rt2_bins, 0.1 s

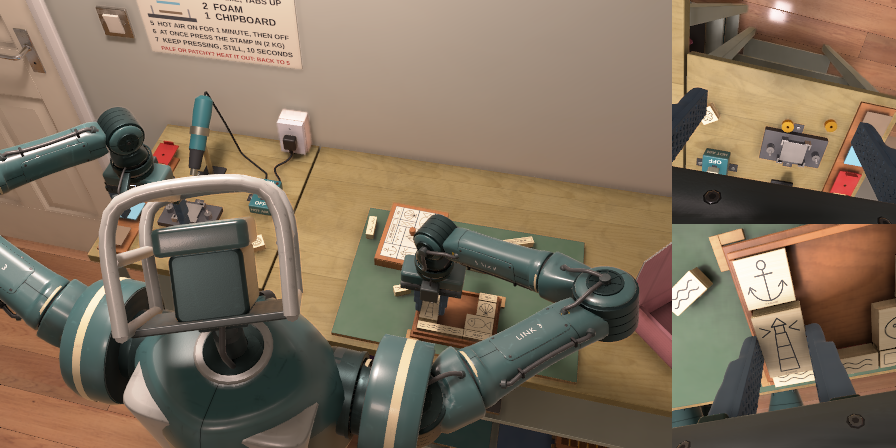R 383 -204 56, 0 0 -100, 1 -100 0, 33. L 343 309 238, 0 0 -100, 0 100 0, 110. Base. Camera -354 -290 1183, 61 22 -77, 27 -96 -6

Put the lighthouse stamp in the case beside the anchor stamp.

0 128 128 126 128 128 128 191 128 128 128 128 128 128 0 128 128 128
